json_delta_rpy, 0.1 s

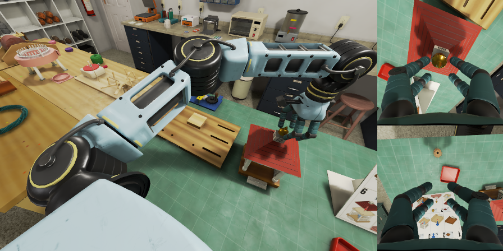R 379 -369 320, 0 0 -100, -17 99 0, 26, tips 19 -22 131, 19 21 131, -19 22 131, -19 -21 131. L 552 23 236, 0 0 -100, 79 61 0, 35, tips 19 25 131, 19 -26 131, -19 -26 131, -19 25 131. Base. Camera 112 52 589, 49 46 -74, 68 -73 0

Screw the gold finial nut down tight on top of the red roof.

{"right": {"grip": 0.23}, "left": {"position": {"x": 1.2, "y": 3.4, "z": 0.0}, "rotation": {"roll": 0.0, "pitch": 0.1, "yaw": 12.1}}}
